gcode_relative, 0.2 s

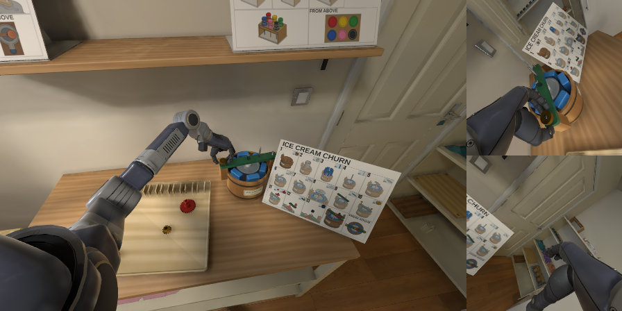R 356 -401 1280, 26 -33 -91, 89 -29 36, 96, tips 15 -12 123, 21 106 124, 4 106 125, -13 107 122, -28 104 102. L 620 215 1048, 0 1 -100, -58 81 1, 33, tips 15 -23 124, 24 -71 126, 6 -71 125, -10 -41 64, -21 -39 59. Base. Camera 112 23 1598, 69 20 -69, 28 -96 0

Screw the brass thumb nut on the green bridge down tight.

T2 G91 G1 X0.2 Y0.7 Z0.1 A-0.2 B0.0 C21.8 S33.8
T2 M100 (ring) 0.0 0.1 1.4
